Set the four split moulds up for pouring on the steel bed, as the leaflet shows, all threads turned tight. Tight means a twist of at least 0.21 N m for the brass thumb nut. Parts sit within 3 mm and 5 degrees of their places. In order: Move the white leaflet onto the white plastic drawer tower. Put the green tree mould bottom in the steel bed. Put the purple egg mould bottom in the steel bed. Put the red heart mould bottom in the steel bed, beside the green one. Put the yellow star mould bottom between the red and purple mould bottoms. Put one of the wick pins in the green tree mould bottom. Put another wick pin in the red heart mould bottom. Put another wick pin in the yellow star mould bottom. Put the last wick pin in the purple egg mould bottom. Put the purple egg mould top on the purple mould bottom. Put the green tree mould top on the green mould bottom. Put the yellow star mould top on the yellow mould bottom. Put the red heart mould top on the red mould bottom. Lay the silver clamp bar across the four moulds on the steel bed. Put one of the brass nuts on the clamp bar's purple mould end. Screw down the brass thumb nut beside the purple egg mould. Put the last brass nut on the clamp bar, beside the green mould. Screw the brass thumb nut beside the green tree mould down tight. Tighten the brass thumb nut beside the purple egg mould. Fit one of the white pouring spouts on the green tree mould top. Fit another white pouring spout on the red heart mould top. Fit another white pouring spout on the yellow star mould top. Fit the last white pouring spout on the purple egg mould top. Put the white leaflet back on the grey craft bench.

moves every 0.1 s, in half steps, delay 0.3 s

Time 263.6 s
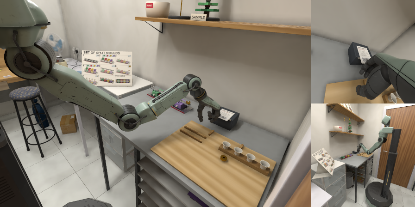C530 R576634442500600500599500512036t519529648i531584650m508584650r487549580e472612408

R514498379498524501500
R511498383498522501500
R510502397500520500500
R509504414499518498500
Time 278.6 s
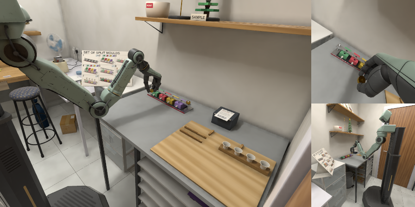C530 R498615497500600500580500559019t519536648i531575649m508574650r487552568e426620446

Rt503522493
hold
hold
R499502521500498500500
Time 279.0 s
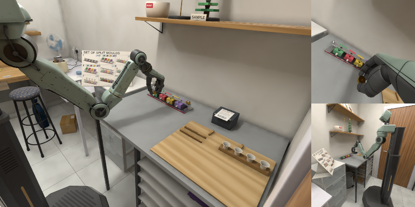C530 R502615492500600500583500556019t519536648i531575649m508574650r487552568e428620443

R500506546
R499510571500496500500
R498514592500494500500
R498516608499494498500
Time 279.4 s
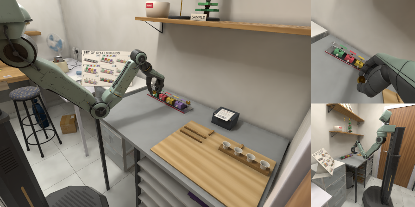C530 R502615495500600500582500557019t519536648i531575649m508574650r487552568e428620444

R497516619501492498500
R498518623501492498500
R499518620502492499500
R499516620502494499500
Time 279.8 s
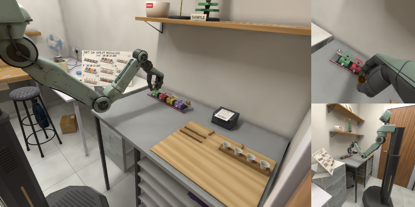C530 R502619516499600499580501560019t519536648i531575649m508574650r487552568e428616453

R498516616501494498500
R497518604503494497500
R498518585503494497500
R498516561
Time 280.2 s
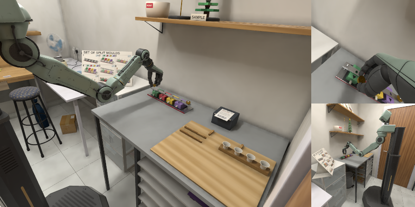C530 R502622543499600499576502565019t519536648i531575649m508574650r487552568e428607466

R500512537
R501510518
R500510506502498499500
hold
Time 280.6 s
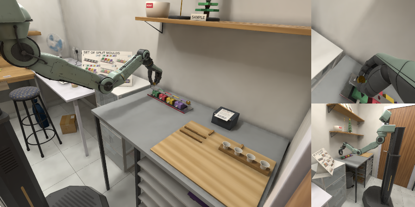C530 R501626559499600499574501567019t519536648i531575649m508574650r487552568e428598475

R502502499502500499500
hold
hold
hold
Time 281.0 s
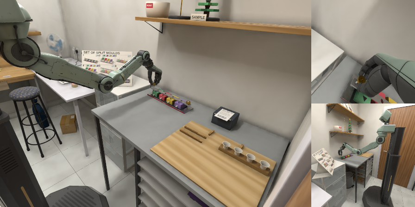C530 R501628561500600500573500568019t519536648i531575649m508574650r487552568e428598476

R498502501
R496506501
R495508504
R497508503
R498508501
